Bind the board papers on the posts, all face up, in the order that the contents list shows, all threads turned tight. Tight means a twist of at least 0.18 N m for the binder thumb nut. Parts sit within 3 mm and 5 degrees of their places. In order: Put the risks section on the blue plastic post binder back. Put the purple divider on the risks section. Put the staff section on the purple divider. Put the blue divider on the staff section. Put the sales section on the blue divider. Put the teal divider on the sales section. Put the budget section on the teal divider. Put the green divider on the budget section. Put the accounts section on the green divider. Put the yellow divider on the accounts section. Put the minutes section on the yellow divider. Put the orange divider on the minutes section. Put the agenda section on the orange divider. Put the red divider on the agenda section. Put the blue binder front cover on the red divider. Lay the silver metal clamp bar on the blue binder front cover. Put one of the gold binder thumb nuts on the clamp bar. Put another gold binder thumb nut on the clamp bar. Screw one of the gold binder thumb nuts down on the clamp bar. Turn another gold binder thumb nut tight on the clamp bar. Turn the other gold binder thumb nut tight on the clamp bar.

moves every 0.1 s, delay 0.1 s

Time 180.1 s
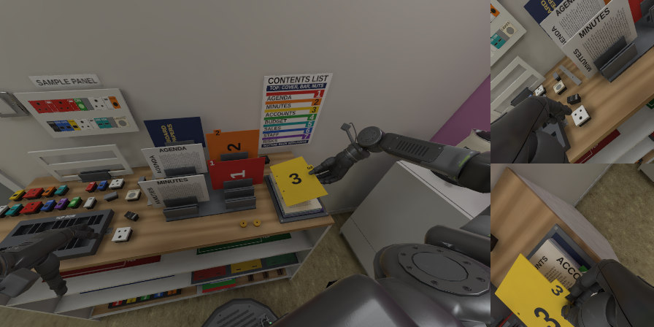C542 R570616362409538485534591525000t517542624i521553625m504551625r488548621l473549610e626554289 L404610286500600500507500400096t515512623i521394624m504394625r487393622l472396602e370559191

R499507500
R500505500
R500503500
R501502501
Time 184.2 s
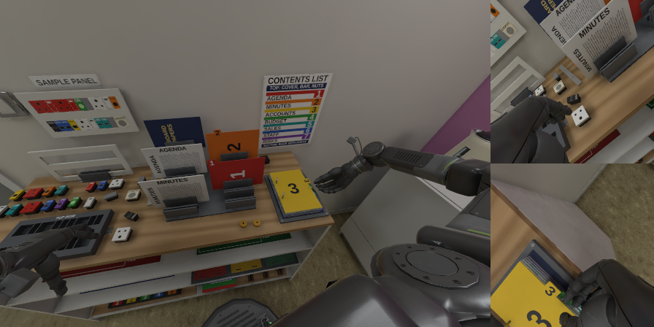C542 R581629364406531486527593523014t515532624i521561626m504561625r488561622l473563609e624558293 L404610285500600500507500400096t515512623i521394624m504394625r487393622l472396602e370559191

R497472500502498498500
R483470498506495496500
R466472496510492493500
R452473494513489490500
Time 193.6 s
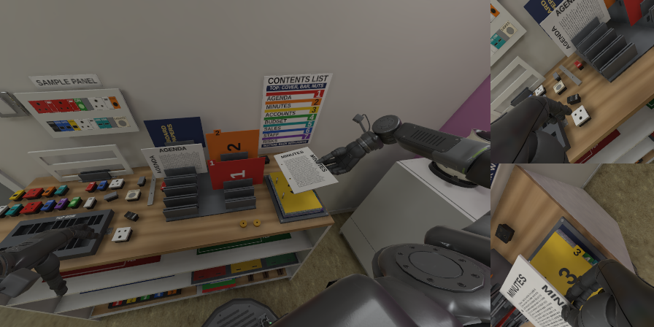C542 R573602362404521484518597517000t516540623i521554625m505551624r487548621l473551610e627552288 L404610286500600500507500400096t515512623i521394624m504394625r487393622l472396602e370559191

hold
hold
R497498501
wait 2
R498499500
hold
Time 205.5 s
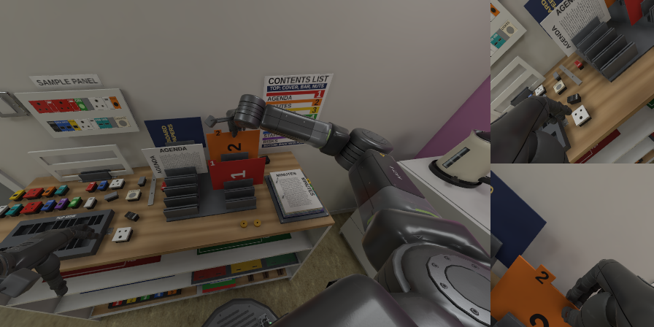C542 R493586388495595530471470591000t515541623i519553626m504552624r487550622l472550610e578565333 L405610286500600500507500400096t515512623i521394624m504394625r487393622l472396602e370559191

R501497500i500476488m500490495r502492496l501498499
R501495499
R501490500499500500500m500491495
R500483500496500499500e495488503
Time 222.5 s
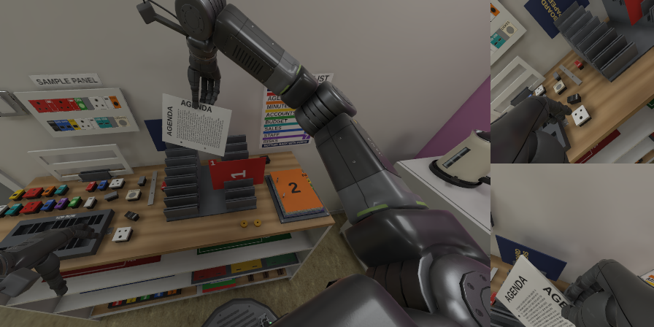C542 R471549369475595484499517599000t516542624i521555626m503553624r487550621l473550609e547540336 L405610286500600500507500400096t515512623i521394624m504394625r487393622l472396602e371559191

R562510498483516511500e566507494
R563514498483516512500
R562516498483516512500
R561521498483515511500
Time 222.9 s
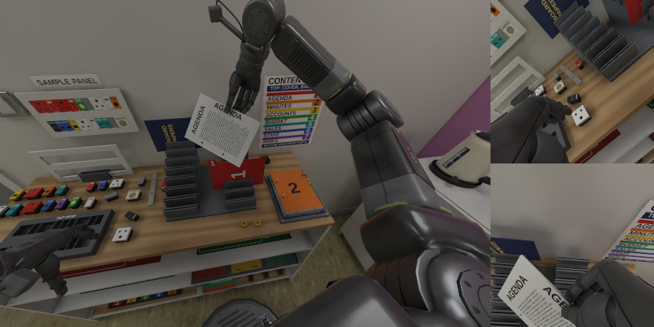C542 R495553367454584471516540590000t516542624i521555626m503553624r487550621l473550609e572544335 L405610286500600500507500400096t515512623i521394624m504394625r487393622l472396602e370559191

R560523497483515511500
R561524497483515511500
R561524497484515511500
R561524497483516511500
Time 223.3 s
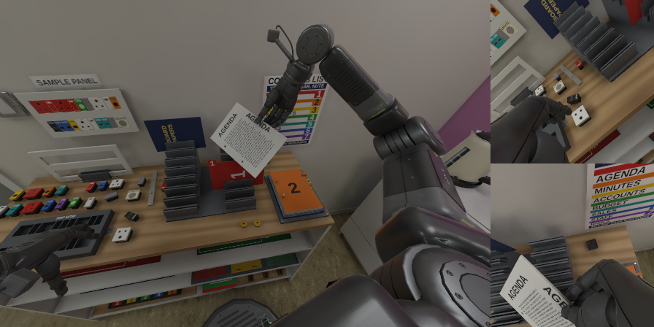C542 R518562366435568465525562574000t516542624i521555626m503553624r487549621l473550609e595554326 L405611285500600500507500400096t515512623i521394624m504394625r487393622l472396602e370559190

R560523496483515511500t503538478i498473486m501492496r501497499
R559523496484515511500
R559523496484515511500
R558525496484515511500
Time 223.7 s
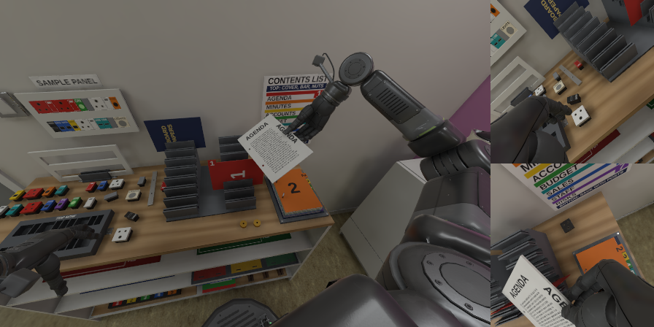C542 R541571364418548468527581552000t516542624i520555626m503553624r487549621l473550609e614558309 L404610286500600500507500400096t515512623i521394624m504394625r487393622l472396602e370559191

R558528496484515511500
R553530496485514510500
R547533497486513509500
R536535498489510507500
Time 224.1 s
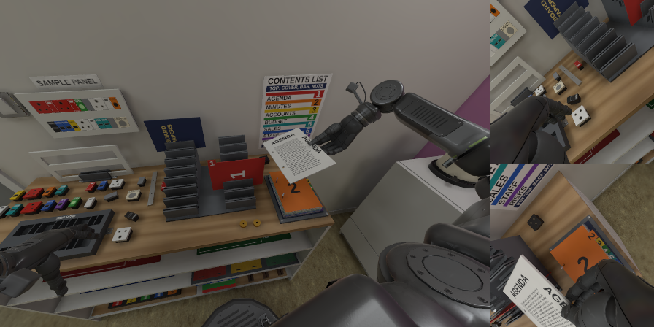C542 R563582363407529478522593528000t516542624i520555626m503553624r488549621l473550609e625554293 L404610286500600500507500400096t515512623i521394624m504394625r487393622l472396602e370559191

R525536498493507505500
R513534499496504503500
R505529500
R500523500t502538478
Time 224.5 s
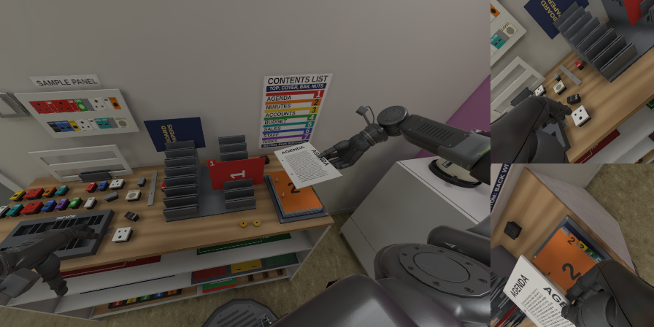C542 R573596363403520484517597517000t516542624i520555626m503553624r488549621l473550609e627552288 L404610286500600500507500400096t515512623i521394624m504394625r487393622l472396602e370559191

R498515500
R498508500
hold
hold
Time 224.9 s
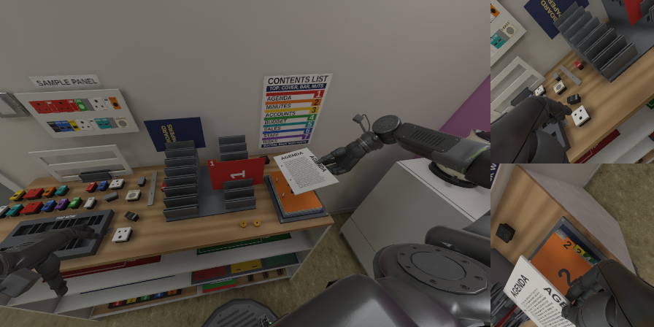C542 R573602363403520484518597517000t515542624i520555626m503553624r488549621l473550609e627553289 L404610286500600500507500400096t515512623i521394624m504394625r487393622l472396602e370559191

Ri499472485m502492496r501498499
hold
hold
R499499500
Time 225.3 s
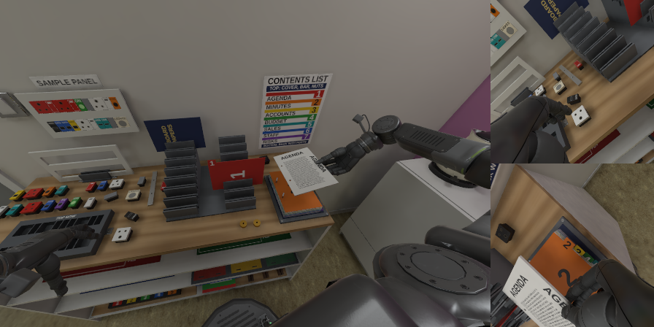C542 R573602363403521484518597517000t516541624i520555626m505553624r488550621l473550609e627553289 L404610286500600500507500400096t515512623i521394624m504394625r487393622l472396602e370559191

R498499500
R497499500
R497499501
hold
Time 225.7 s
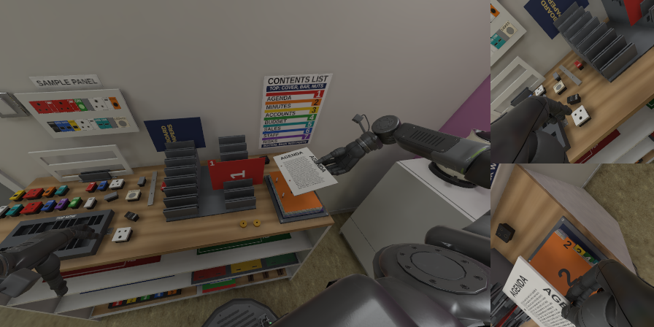C542 R572602362403521484518597517000t516541624i520555626m505553624r488550621l473550609e627553289 L404610286500600500507500400096t515512623i521394624m504394625r487393622l472396602e370559191

hold
R499499500
hold
R498501500
R498505500t502538479m500492497r500498499
R497512500501500499500
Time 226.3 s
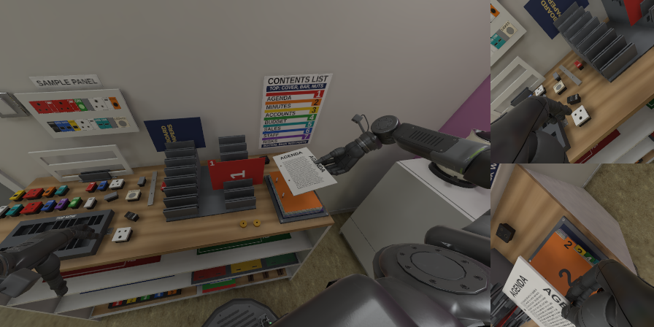C542 R572602363403521484518597517000t516541624i520555626m505553624r488550621l473550609e626553289 L404610286500600500507500400096t515512623i521394624m504394625r487393622l472396602e370559191

R496518500502501498500
R495522500502501497500
R495523500502501497500
R495520500501501497500
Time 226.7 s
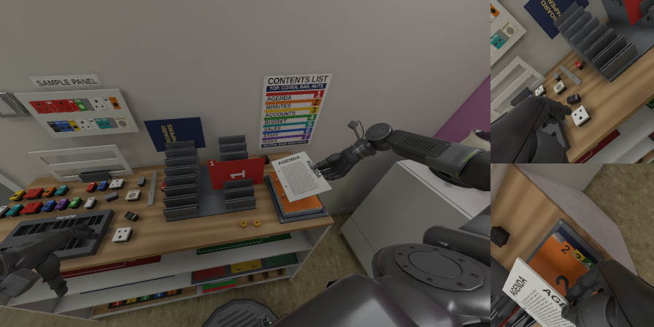C542 R571610363404524485521596519000t515541625i520554626m504553625r488551622l473550609e626553289 L404610286500600500507500400096t515512623i521394624m504394625r487393622l472396602e370559191

R496514500
R498508500
hold
hold
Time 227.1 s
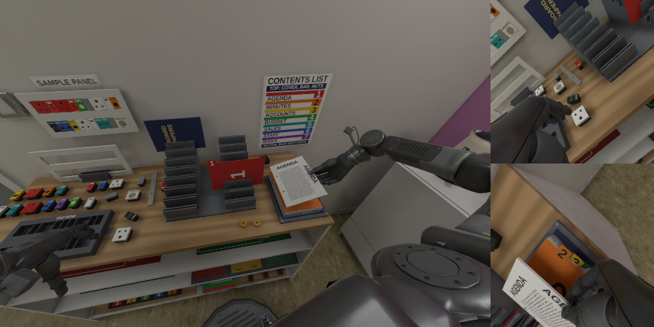C542 R570616363404526486523595520000t515541625i520554626m504553625r488551622l473550609e626554290 L404610286500600500507500400096t515512623i521394624m504394625r487393622l472396602e370559191

hold
R499502500500500502500
R499506500500500503500
R500507500
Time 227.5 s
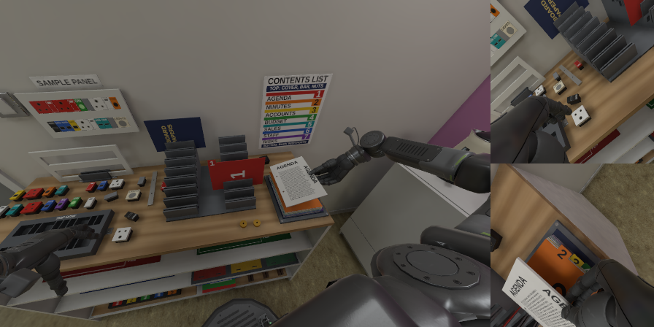C542 R570617363404524486522596520000t515541625i520554626m504553625r488551622l473550609e626555291 L404610286500600500507500400096t515512623i521394624m504394625r487393622l472396602e370559191

R500505500
R501503500500500501500
R501502500i498473485m500493496r500499500
R502501501
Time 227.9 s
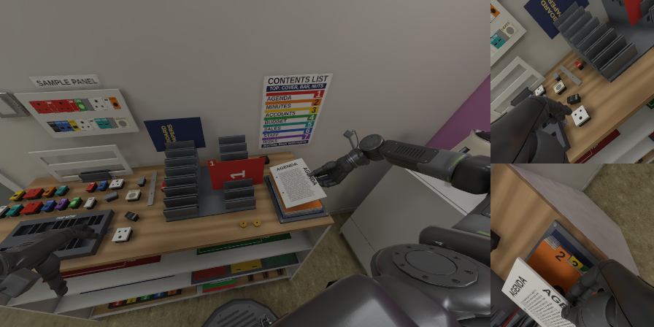C542 R570619363404523486520596520000t515541625i520554626m504553625r488551622l473550609e625555291 L404610286500600500507500400096t515512623i521394624m504394625r487393622l472396602e370559191

R502501501
R502502501499500501500r500497499
R502504500499500502500
R501509500499500505500
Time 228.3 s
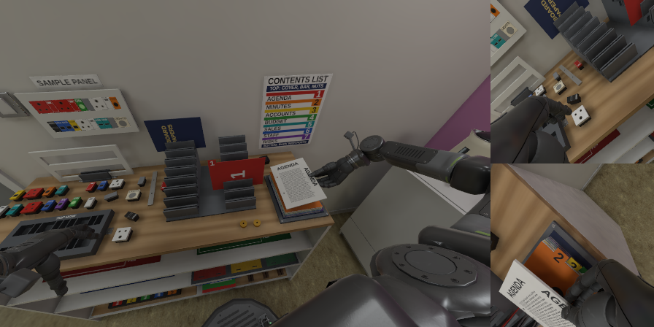C542 R571620363403522486519596519000t515541625i522554625m503553625r487551622l473550609e625556292 L404610286500600500507500400096t515512623i521394624m504394625r487393622l472396602e370559191

R501513501498500508500
R500516501498500509500
R500514501499500507500r501496499
R499509500500500501500
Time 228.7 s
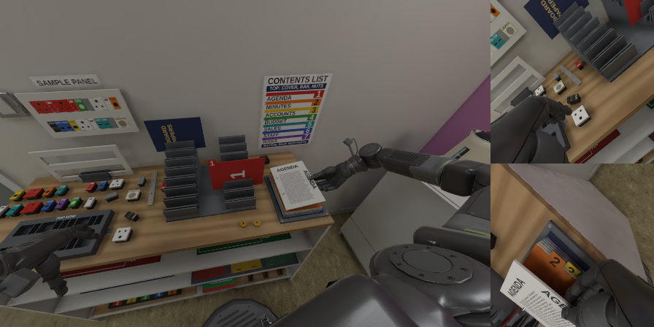C542 R572625363402511486509598517000t515541625i522554625m503553625r487551622l473550609e624559294 L404610286500600500507500400096t515512623i521394624m504394625r487393622l472396602e370559191

R498502499500500496500
hold
R498498500
Rr501495498
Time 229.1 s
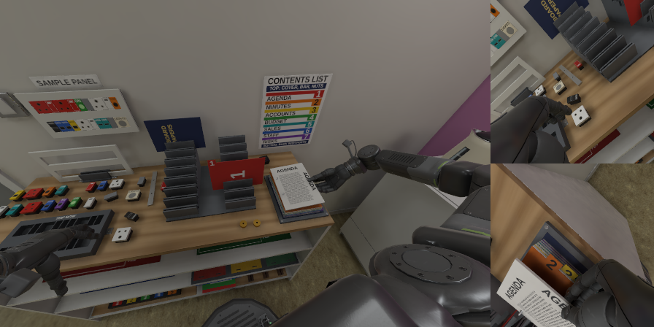C542 R572626363402514486511598517000t515541625i522554625m503553625r487551623l473550609e624560295 L404610286500600500507500400096t515512623i521394624m504394625r487393622l472396602e370559191

hold
hold
R499498500499500499500
R499498500498500497500t502530485i498480490m501495497r501497499
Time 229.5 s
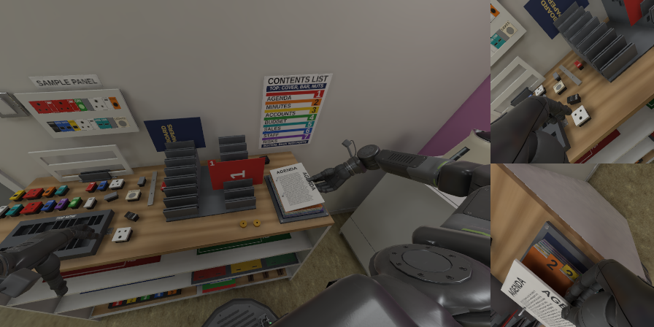C542 R571626363402514486512598517000t515540625i522554625m503553625r487551623l473550609e624560295 L404610286500600500507500400096t515512623i521394624m504394625r487393622l472396602e370559191

R498497500497500497500t500511496i499493497m500498499r500499500
R498497501497500497500t500499500i501500500m500501500r500501500l500501500
Rt500499500i501501500m500501500r500501500l500502500
Rt500499500i500502500m500502500r500502500l500503500
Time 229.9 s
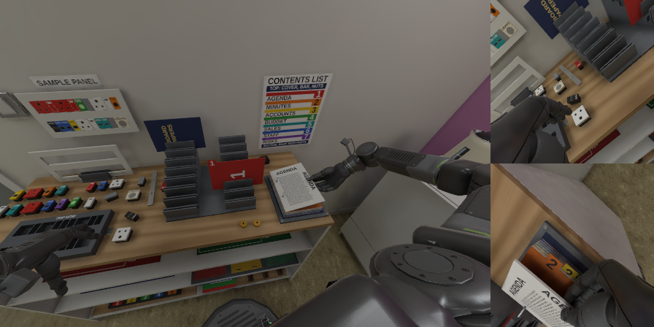C542 R571626363403518485516598513001t515538625i522555626m503554625r487551623l473551609e623560295 L404610286500600500507500400096t515512623i521394624m504394625r487393622l472396602e370559191

Rt500499500i500502500m500503500r500503500l500503500
Rt500494499i500506500m500506500r500507499l499506500
Ri500507499m500506500r500508499l500508500
Rt500496499i499507499m500504500r500507499l500507500
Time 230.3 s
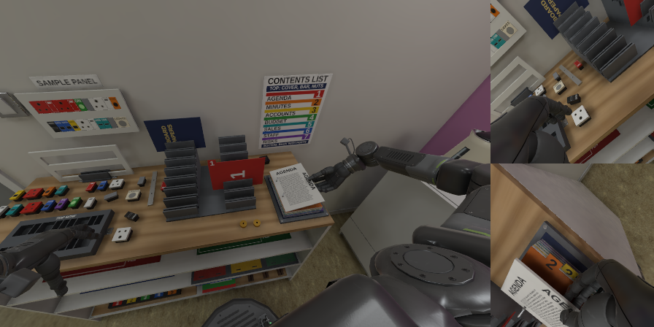C542 R571626363403518485516598513009t515535625i522560626m503558625r487557622l472556609e623560295 L404610286500600500507500400096t515512623i521394624m504394625r487393622l472396602e370559191

Rt500499500m500501501l500505500
Ri500499500m501501501r500501500
R500500500i500496501
R502501500
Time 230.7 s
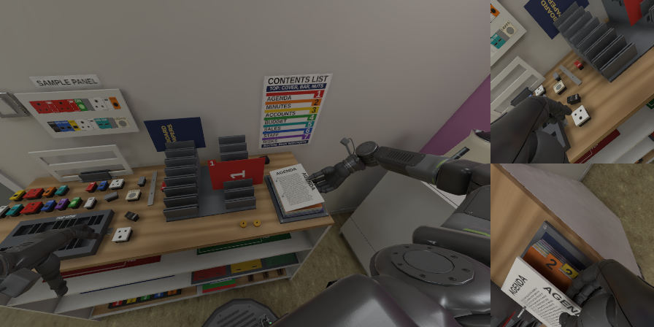C542 R571626363403518485516598513015t515532625i521564625m504560625r487562622l472563609e623560295 L404610286500600500507500400096t515512623i521394624m504394625r487393622l472396602e370559191

R506502501m500502501
R510504502
R513504503
R515502503m500500499
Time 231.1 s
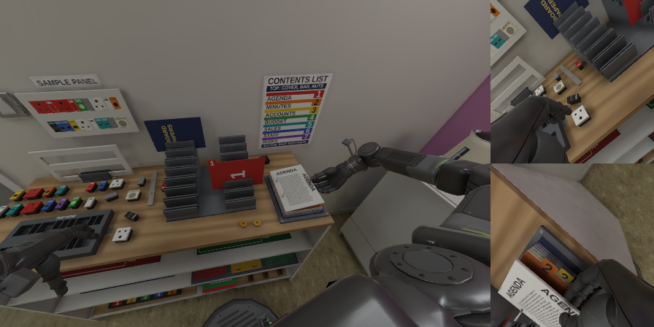C542 R574627363403518485516598513014t515532625i521561626m504562626r487562622l472563609e623560295 L404610286500600500507500400096t515512623i521394624m504394625r487393622l472396602e370559191

R514496503i500499499m500499499
R511487502
R507478501501499500500
R503472501501499499500
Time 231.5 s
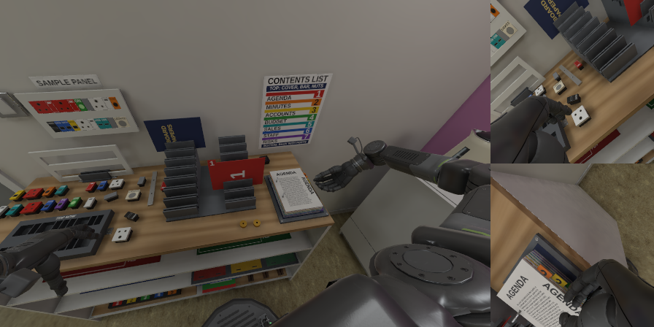C542 R580625364403517485516598513013t515532625i521560625m504561625r487562622l472563609e623560296 L404610286500600500507500400096t515512623i521394624m504394625r487393622l472396602e370559191

R495471501504497497500
R487472501508494495500
R478475501512491492500
R470477500515488489500
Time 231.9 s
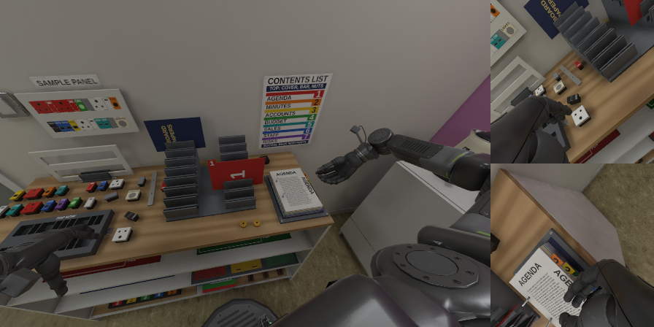C542 R577614365405524481519596522013t515532625i521560625m504561625r487561622l472563609e625557293 L404610286500600500507500400096t515512623i521394624m504394625r487393622l472396602e370559191

R465479500517487488500
R463480500518486488500
R463480500518486488500
R463480499518486488500
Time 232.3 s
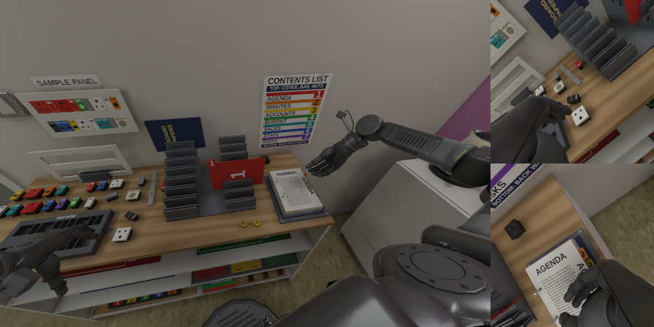C542 R564607364415545472528583547013t515532625i521560625m504561625r487561622l472563609e625555292 L404610286500600500507500400096t515512623i521394624m504394625r487393622l472396602e370559191

R463480499518487488500
R463480499518487488500
R463480499518486488500
R463481498518486488500
